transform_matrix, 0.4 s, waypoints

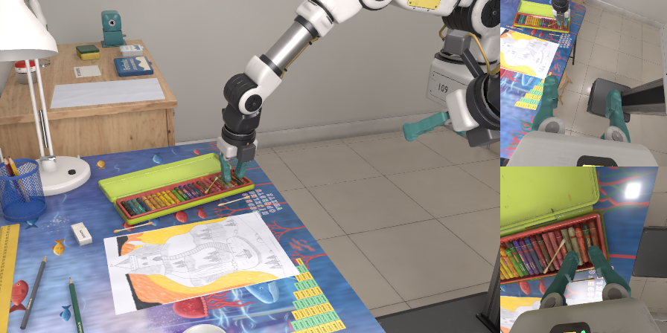R 587 -203 754, 6 -22 -97, -96 -27 0, 15. L 408 198 990, 9 -78 -62, -100 -8 -4, 72. Camera 851 746 1250, -27 -86 -44, -95 30 0
right matrix: 0.258 -0.964 0.064 0.587 -0.937 -0.266 -0.224 -0.203 0.233 -0.002 -0.972 0.754; gripper: 0.015
left matrix: 0.014 -0.996 0.087 0.408 -0.620 -0.077 -0.781 0.198 0.784 -0.043 -0.619 0.990; gripper: 0.072

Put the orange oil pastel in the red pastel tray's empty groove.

right matrix: 0.261 -0.953 0.152 0.578 -0.946 -0.284 -0.159 -0.203 0.195 -0.102 -0.976 0.804; gripper: 0.045
left matrix: 0.013 -0.996 0.088 0.408 -0.620 -0.077 -0.780 0.198 0.784 -0.044 -0.619 0.990
